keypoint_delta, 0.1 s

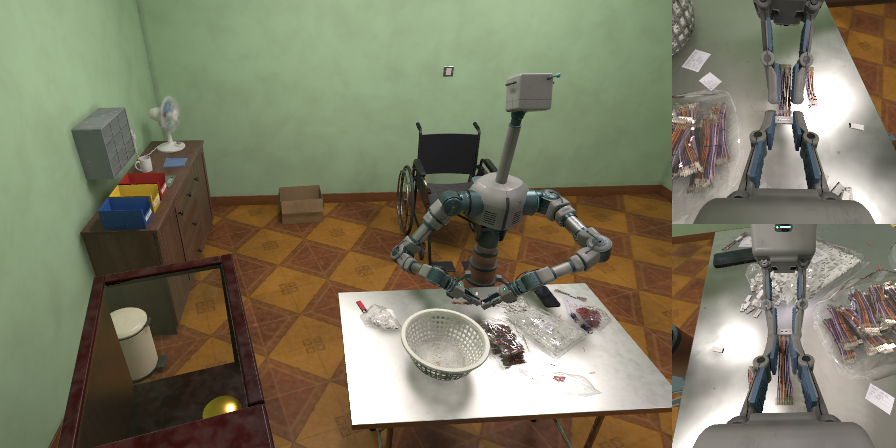R 615 1316 1545, 85 52 -11, -12 0 -99, 14. L 654 1329 1539, -75 66 12, 15 -1 99, 21. Base. Camera 1343, 0 52 86, 100 0 0

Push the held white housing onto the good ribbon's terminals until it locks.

R510502500504494492506494510 L489502503496498480502497522
